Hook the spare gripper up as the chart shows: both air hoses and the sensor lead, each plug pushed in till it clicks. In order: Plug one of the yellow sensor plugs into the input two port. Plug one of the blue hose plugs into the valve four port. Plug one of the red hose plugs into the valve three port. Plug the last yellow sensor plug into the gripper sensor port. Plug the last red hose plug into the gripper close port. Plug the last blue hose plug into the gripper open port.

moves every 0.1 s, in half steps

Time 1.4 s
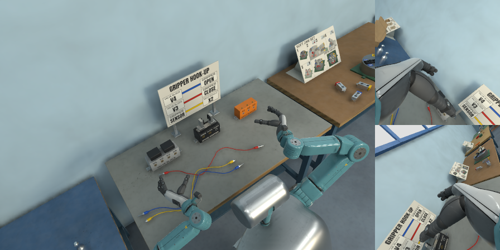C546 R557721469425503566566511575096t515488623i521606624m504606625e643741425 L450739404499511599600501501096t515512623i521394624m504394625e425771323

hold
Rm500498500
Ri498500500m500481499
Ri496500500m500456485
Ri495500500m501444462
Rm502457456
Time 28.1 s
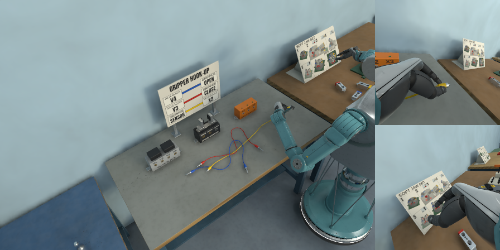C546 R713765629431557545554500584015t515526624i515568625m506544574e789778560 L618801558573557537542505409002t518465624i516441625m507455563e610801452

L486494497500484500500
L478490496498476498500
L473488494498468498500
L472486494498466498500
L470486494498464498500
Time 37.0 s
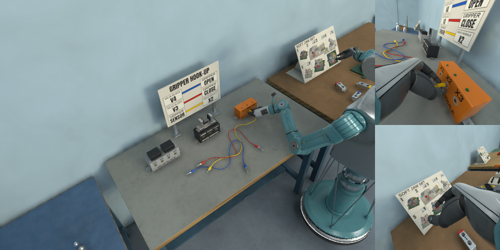C546 R713765629431557545554500584015t515526624i515568625m506544574e789778560 L563810568458558569585500552009t518470624i516435625m507456564e614798477

L503486492i500495499m500501508
L511474483t498503500i499499500m500501507
L520458469m499500506
L523446456500502500500m499500502
L512434445500508500500m500500502e479502455
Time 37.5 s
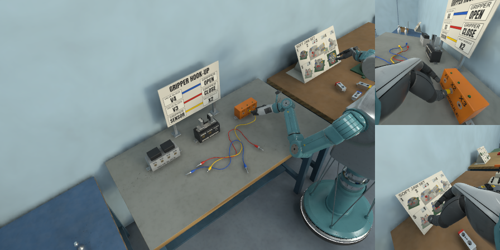C546 R713765629431557545554500584015t515526624i515568625m506544574e789778560 L567800560459558570586499551015t516474624i515432625m506457572e613799473

L496428438500516500500m500500502e462496443
L479424433500522502500e451490433
L471424432500526500500e445482426
L467422432500528500500e442470422
L467422432500530500500
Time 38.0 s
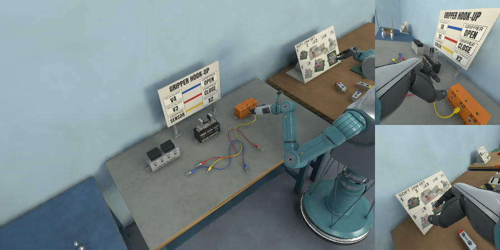C546 R713765629431557545554500584015t515526624i515568625m506544574e789778560 L562780542475558578595500530015t515474624i515432625m506457574e601795455

L467426436500528500500
L472434444502526500500
L479450457502520502500
L488466471500512502500
L493482486500506500500
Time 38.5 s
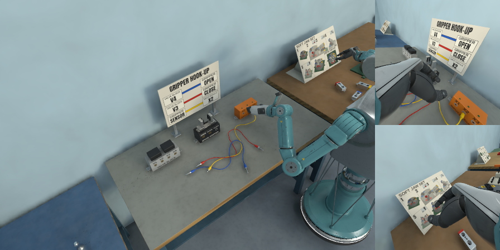C546 R713765629431557545554500584015t515526624i515568625m506544574e789778560 L557766530489557581599501512015t515474624i515432625m506457574e592787439

hold
hold
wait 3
L500502500
hold
hold
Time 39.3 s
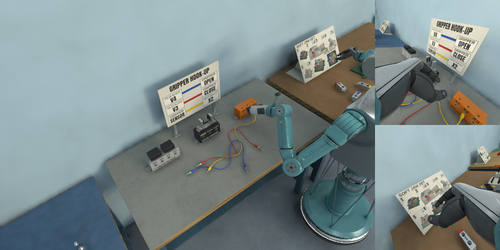C546 R713765629431557545554500584015t515526624i515568625m506544574e789778560 L556766530490557581599500512015t515474624i515432625m506457574e592786438

L498500500
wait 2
B500502500
B500505500
B500510500
B500515500
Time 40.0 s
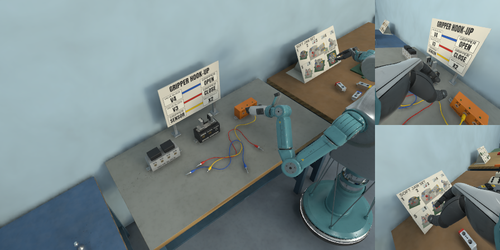C546 R711765628431557545554500584015t515526624i515568625m506544574e787778559 L555766529490557581599500512015t515474624i515432625m506457574e590786437

B500521500
B500526500
B500531500
B500535500
B499540500
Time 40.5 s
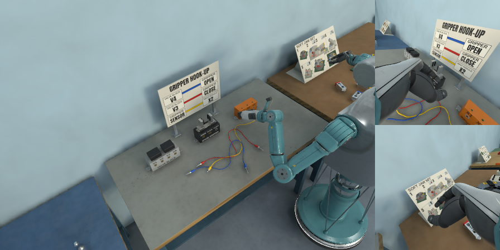C546 R700765621431557545554500584015t515526624i515568625m506544574e774778551 L543766522490557581599500512015t515474624i515432625m506457574e577786429

B499544500
B500548500
B500552501
B500555501
B500558500
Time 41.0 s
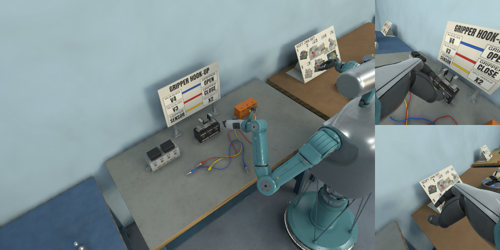C546 R675765605431557544554500584015t515526624i515568625m506544574e751778536 L518766506490557581599500512015t515474624i515432625m506457574e554786414

B499562500
B499565500
B500567500
B500568500
B499570500
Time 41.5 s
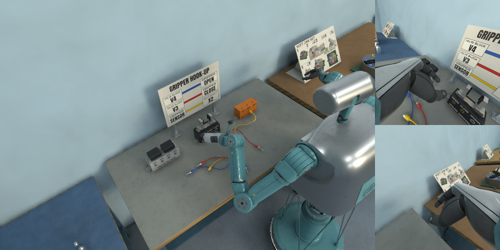C546 R644765585431557545554500584015t515526624i515568625m506544574e720778517 L488766486490557581599500512015t515474624i515432625m506457574e524786395

B499571500
B500572501
B500573501
B500573500
B499572500
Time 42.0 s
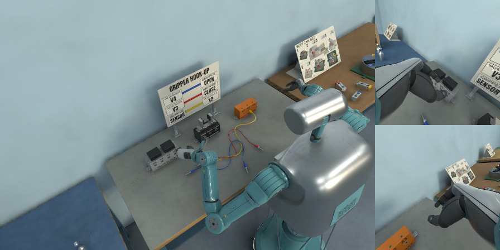C546 R610765563431557544554500584015t515526624i515568625m506544574e686778495 L454766464490557581599500512015t515474624i515432625m506457574e490786373

B499571500
B500571500
B500570500
B499567501
B499565501
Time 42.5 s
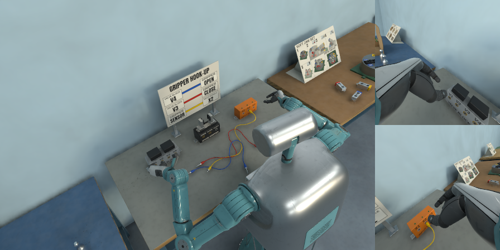C546 R577765542431557544554499584015t515526624i515568625m506544574e653778474 L420766443490557581599500513015t515474624i515432625m506457574e457786351

B500563500
B500560500
B500557500
B500553500
B500550500
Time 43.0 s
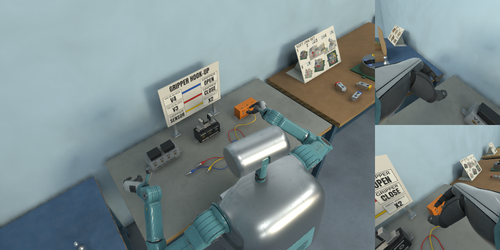C546 R549765524431557544554499584015t515526624i515568625m506544574e625778456 L393766425490557581599500513015t515474624i515432625m506457574e429786334

B499546500
B499541500
B500537500
B500533500
B500528500
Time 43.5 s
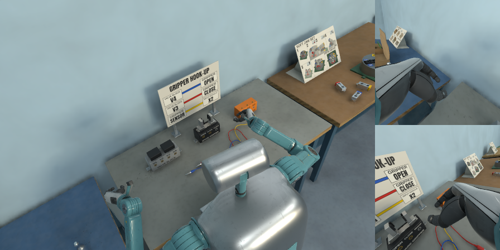C546 R531765512431557544554499584015t515526624i515568625m506544574e607778444 L374766413490557581599500513015t515474624i515432625m506457574e410786321

B500522500
B500517500
B500512500
B500507500
hold
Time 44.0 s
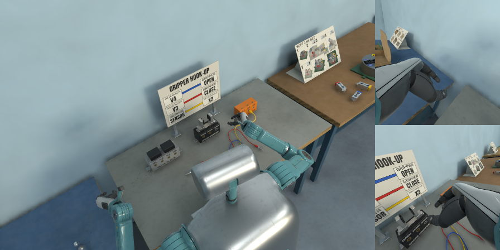C546 R523765507431557544554499584015t515526624i515568625m506544574e599778439 L367766408490557581599500513015t515474624i515432625m506457574e403786317

hold
hold
hold
hold
hold
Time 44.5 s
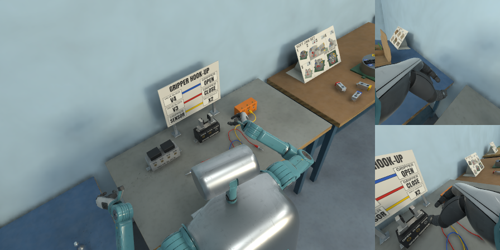C546 R523765507431557544554500584015t515526624i515568625m506544574e599778439 L367766408490557581599500513015t515474624i515432625m506457574e403786317

R487512493500492500500
R473526482500482500500
R460538473500474500500
R454546469500468500500
R450550468500464500500
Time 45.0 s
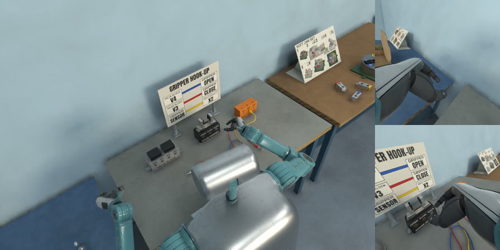C546 R515773502424557531538499593015t515526624i515568625m506544574e601781435 L367766408490557581599500513015t515474624i515432625m506457574e403786317

R447552466498464500500
R447552466498464500500e507500491
R445552466500464502500e506498496
R448552468500464502500
R448552468500464500500
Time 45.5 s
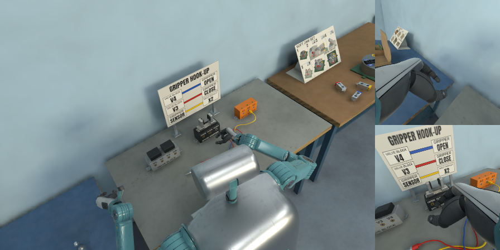C546 R501787491418557504505500600015t515526624i515568625m506544574e602782433 L367766408490557581599500513015t515474624i515432625m506457574e403786317

R448550468500464500500
R446550468500464500500
R446550468500464500500
R446550468500464500500
R448548470500466500500
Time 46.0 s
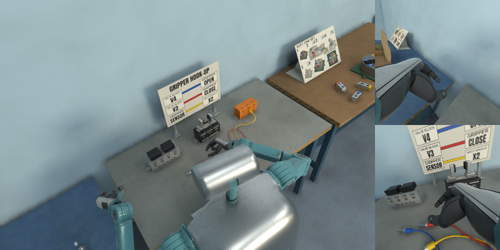C546 R486801481421557477472500596015t515526624i515568625m506544574e597781438 L367766408490557581599500513015t515474624i515432625m506457574e403786317

R452544473500470500500
R462536479500476500500
R475524486500482500500
R487512493
hold
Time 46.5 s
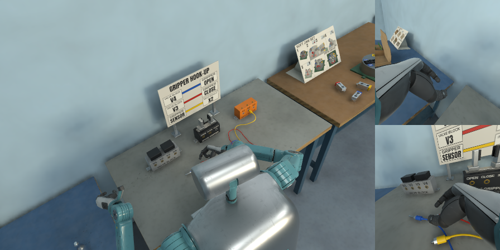C546 R477809475427557462453499588015t515526624i515568625m506544574e591781443 L367766408490557581599500513015t515474624i515432625m506457574e403786317

hold
hold
R481510489
R460518477
R446524468498498500500
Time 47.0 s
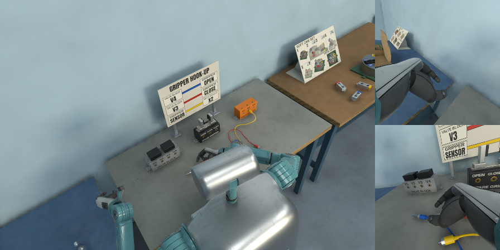C546 R472811472427557462453500588015t515526624i515568625m506544574e587784442 L367766408490557581599500513015t515474624i515432625m506457574e403786317

R446526468
R456530473
R469532480
R483530491
R494524496
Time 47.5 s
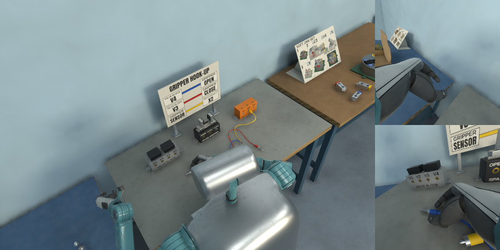C546 R463819467428557461453500588015t515526624i515568625m506544574e578792438 L367766408490557581599500513015t515474624i515432625m506457574e403786317

R500514500500500498500
hold
Rt499503500i500498500
Rt500507499i501494499m500500498
Rt500512498i501490498m500500497
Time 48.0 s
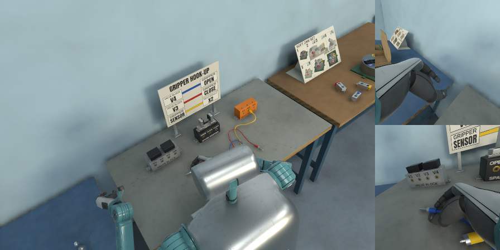C546 R463820467428557461453501588010t516529624i516565625m506543573e578792438 L367766408490557581599500513015t515474624i515432625m506457574e403786317

R500504500502500502500t501515496i502487496m500500497
R500504500506500504500t500512497i501489497m500500497
R500504498508500503500t500507498i501494498m500500497
R500504500506500504500t499508498i501492498m500500497
R500504500504500502500m500500497
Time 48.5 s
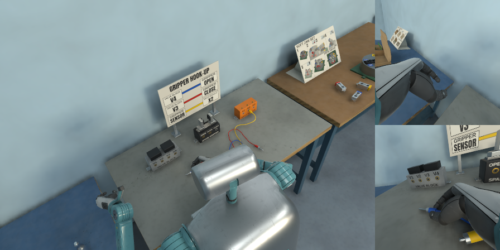C546 R463820467426557464453495588001t518535623i517559624m506544568e578793437 L367766408490557581599500513015t515474624i515432625m506457574e403786317

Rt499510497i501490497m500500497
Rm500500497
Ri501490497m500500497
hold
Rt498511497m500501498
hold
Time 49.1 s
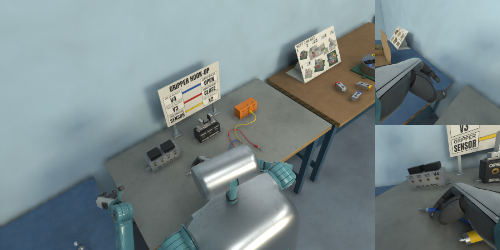C546 R463820467426557464453494588001t518536623i516559624m507544564e578793437 L367766408490557581599500513015t515474624i515432625m506457574e403786317

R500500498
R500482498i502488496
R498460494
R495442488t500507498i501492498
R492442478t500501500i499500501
